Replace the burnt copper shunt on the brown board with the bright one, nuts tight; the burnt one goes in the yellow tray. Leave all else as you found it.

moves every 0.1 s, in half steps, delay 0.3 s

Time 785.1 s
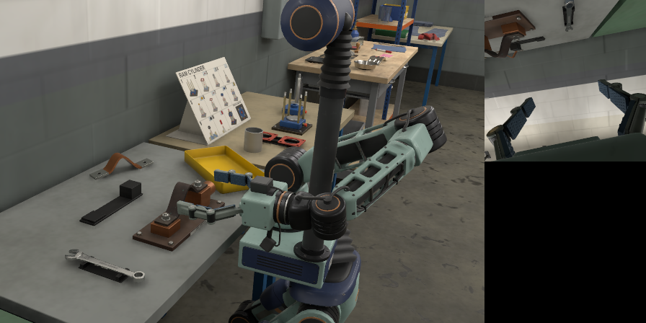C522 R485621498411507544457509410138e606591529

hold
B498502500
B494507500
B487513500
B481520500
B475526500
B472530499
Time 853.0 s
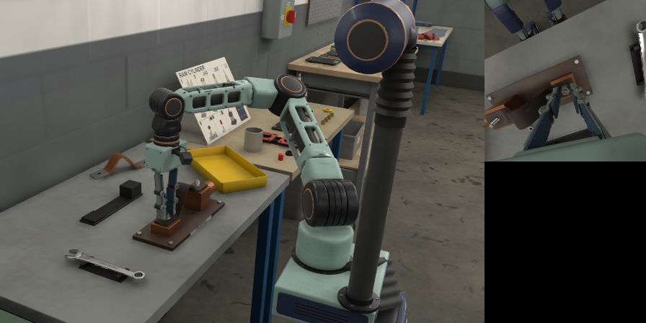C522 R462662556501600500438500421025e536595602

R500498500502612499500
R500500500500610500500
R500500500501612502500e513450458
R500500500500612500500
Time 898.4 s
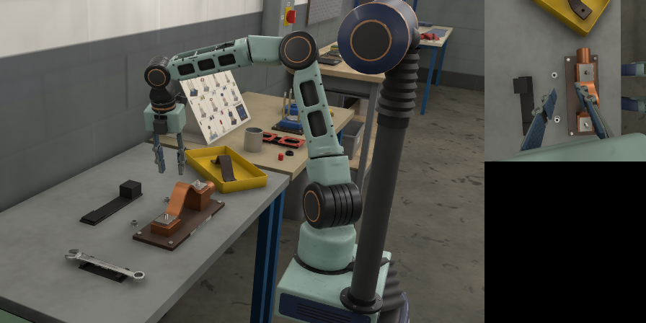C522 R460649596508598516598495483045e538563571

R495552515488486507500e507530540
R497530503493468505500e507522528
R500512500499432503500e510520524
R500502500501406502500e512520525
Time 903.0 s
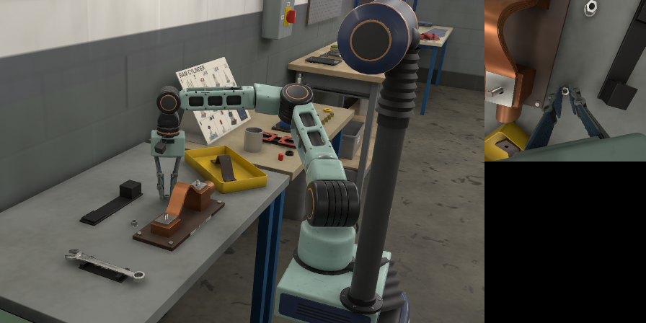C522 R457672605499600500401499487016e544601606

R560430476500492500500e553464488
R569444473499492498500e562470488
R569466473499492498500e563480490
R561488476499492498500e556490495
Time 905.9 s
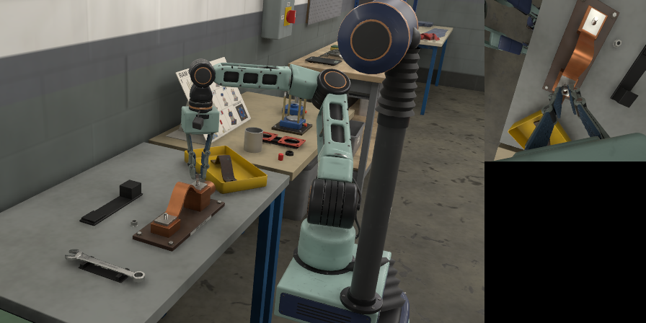C522 R479651595500600500403500475016e566589602

R499504498
R499510498
R500514500
R500514500
R500514500e500512506
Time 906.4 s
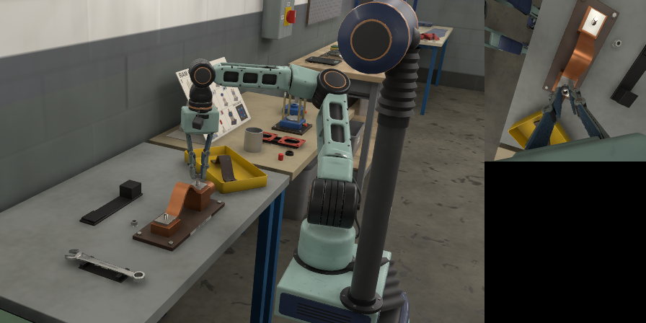C522 R479651595500600500403500474016e566589602

R500514500
hold
hold
R499504503500546500500
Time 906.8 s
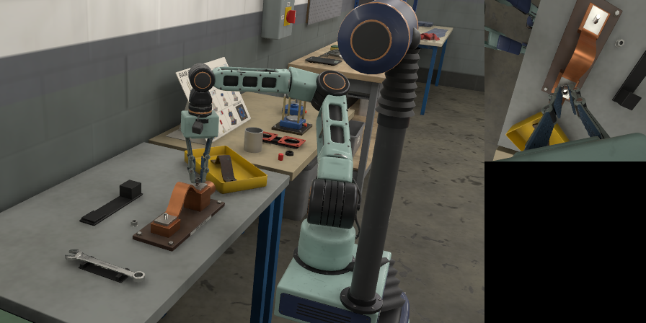C522 R479654595500600500403500474016e566590602

R498504501500592500500
R498504501500612500500e503454469
R498504501500612500500
R498504501500614500500
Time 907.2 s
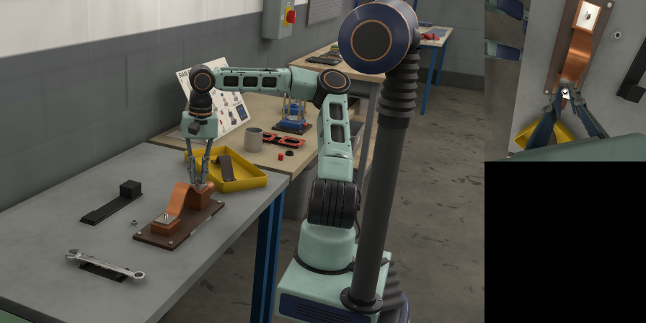C522 R480655595500600500400500507016e567586600

R498504501500612500500e495452459
R498504501500612500500
R496504501500612500500e491456456
R496504501500614500500
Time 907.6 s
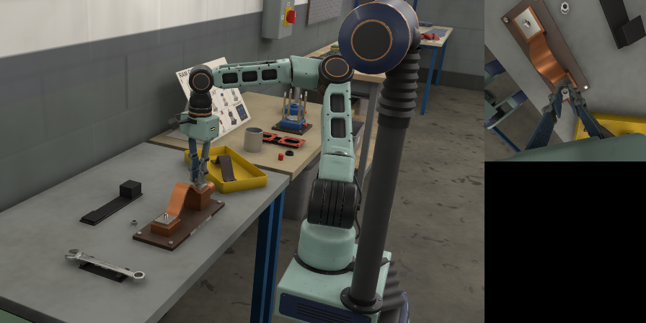C522 R480655595500600500431500572016e566578593

R496504501501614502500
R496504501503614501500e486460448
R496504501502612499500
R496504501500614500500
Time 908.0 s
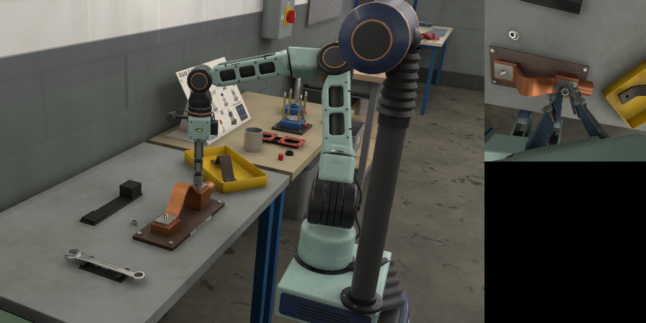C522 R480655595501600499507501600016e564569584

R496502501501614502500e480468450
R496502501502612499500
R496502501502612499500e479478457
R496502501502614499500
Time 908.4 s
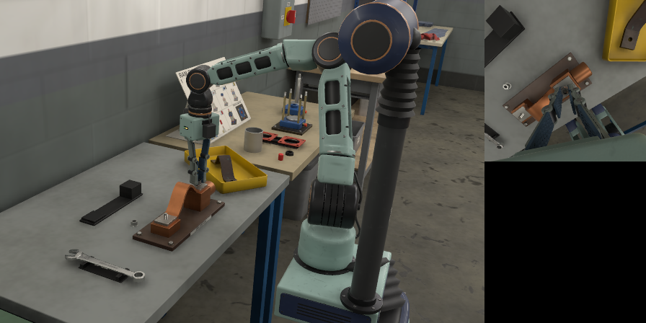C522 R480655595500600499579500561016e560560573

R497502503502614499500e482486464
R498502501502614499500
R498502501502606499500
R498502501502564499500
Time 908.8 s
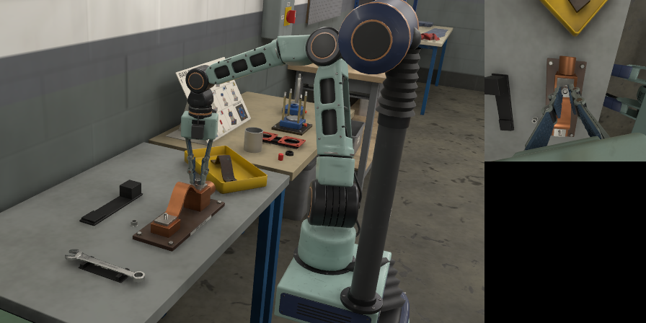C522 R480655595500600499598500483016e555556564

R498502501502522499514
R499502503500504500509
hold
R500502500
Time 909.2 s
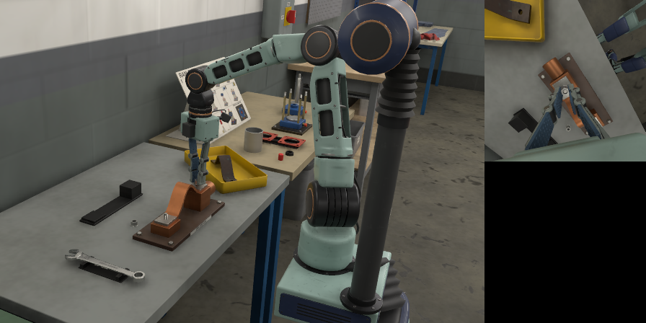C522 R480655595500600500571500429016e552554558

R499500498502492499500e505502507
R500500500500454500500
R501500502500412500500
R500500500500392500500e517508528
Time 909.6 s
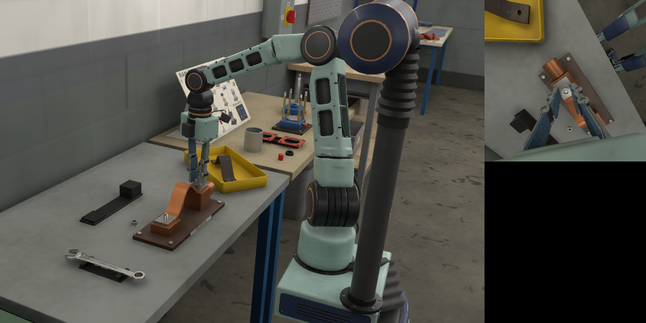C522 R479655595500600500572500431025e552554558

R500500500500390500500
R501500502498388501500
R500500500498386501500e522520541
R500500500500390500500
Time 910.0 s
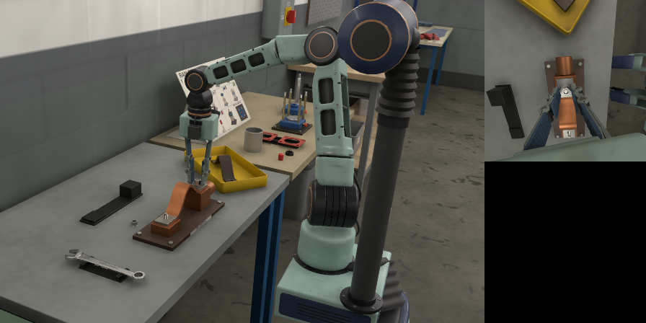C522 R479655595500600500600500496025e555556564

R500500500501390502500e524528549
R499500498498390501500
R501502502498390501500
R500502500500388500500e518540551
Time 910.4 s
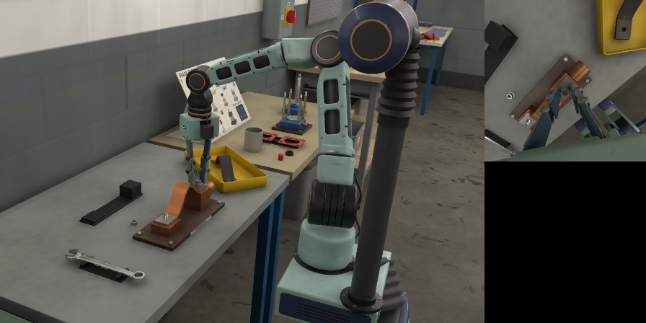C522 R479655595500600500576500565025e559559570

R500500500500388500500
R500500500500390500500e514546551
R500500500500388500500
R500502500500390500500e508548548
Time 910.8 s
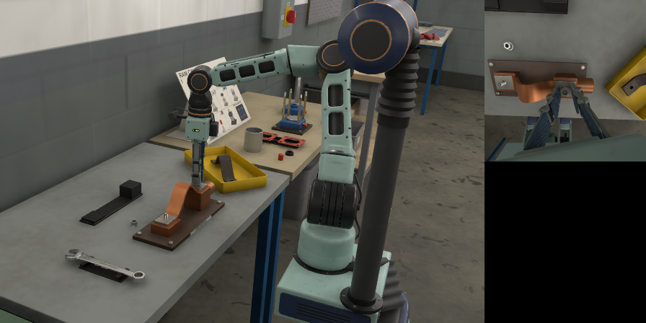C522 R479655595500600500503500600025e564566581

R500500500500390500500
R500500500500390500500
R500502500500390500500e500552539
R500502500500386500500
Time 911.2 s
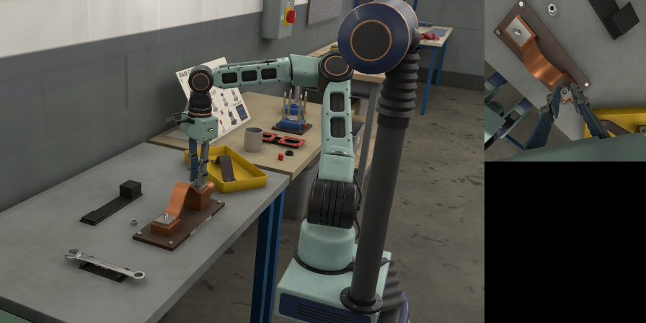C522 R479655595500600500428500569025e566577592

R500502500500394500500
R499500498500436500500e497530520
R500500500500478500500
hold
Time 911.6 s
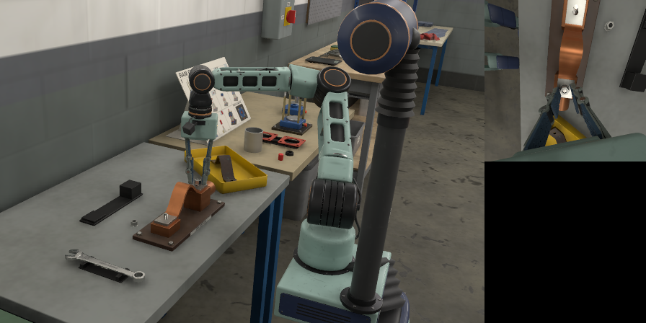C522 R479655595500600500401500484025e566589602

R500500500500500500484
hold
hold
hold
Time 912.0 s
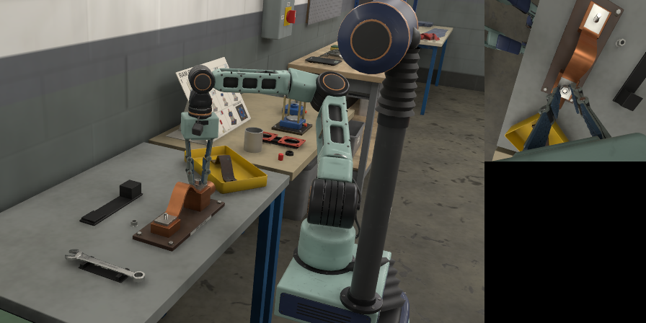C522 R479655595500600500403500474025e566591603

hold
hold
R500500500500508500500
R500500500500546500500
R500500500500588500500
